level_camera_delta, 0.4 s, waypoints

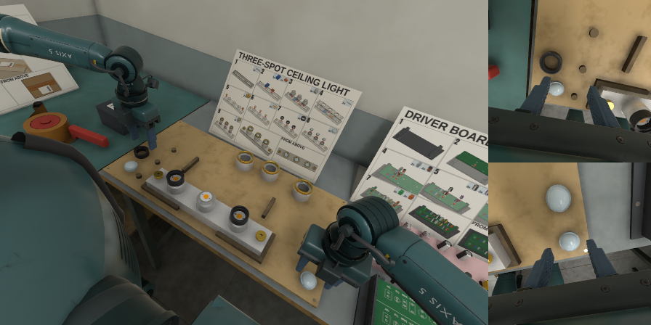R 208 465 168, 0 100 0, 87 0 -50, 51. L -227 427 490, 1 100 0, 87 -1 -50, 57. Base. Camera 512, 9 70 71, 99 -13 0

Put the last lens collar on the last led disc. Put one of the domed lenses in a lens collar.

R500500500 L471537529501500501500 B500500500
